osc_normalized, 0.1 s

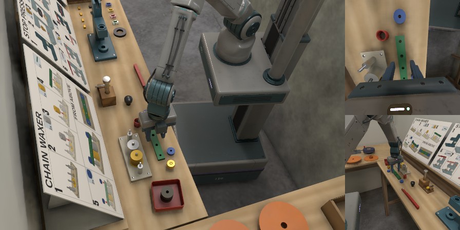R 424 393 35, 0 0 -100, -98 -19 0, 41. Camera 552 1019 996, -16 -58 -79, -99 13 10

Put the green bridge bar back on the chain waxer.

[0.003, 0.000, -0.020, 0.000, 0.000, 0.000, 0.25]
